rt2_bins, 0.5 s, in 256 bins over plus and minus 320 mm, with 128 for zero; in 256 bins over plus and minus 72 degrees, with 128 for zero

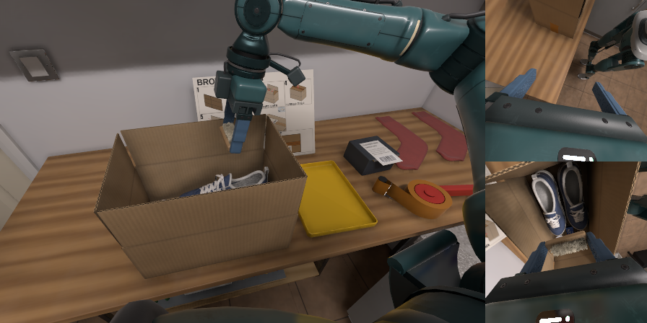R 447 -154 294, 3 22 -98, -98 19 1, 76. L 400 393 315, 1 -58 -82, -100 0 -1, 110. Base. Head -23 42. Camera 106 -33 545, 68 -29 -67, -39 -92 0

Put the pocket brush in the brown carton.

0 137 178 102 127 128 128 103 128 128 128 128 128 128 1 128 128 128 128 128
